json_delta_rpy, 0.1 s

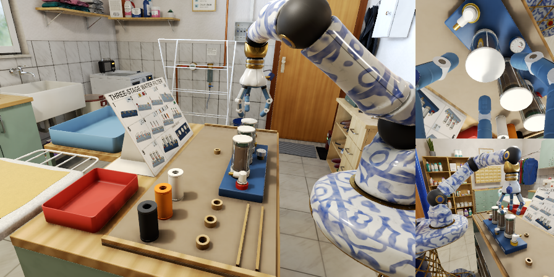R 434 -225 194, 0 0 -100, -39 92 0, 69, tips 0 -43 147, 37 21 146, -37 21 146. Base. Camera 348 619 422, 25 -89 -37, -96 -28 2

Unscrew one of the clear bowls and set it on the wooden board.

{"arm": {"position": {"x": 0.6, "y": 0.4, "z": -5.3}, "grip": 0.49}}
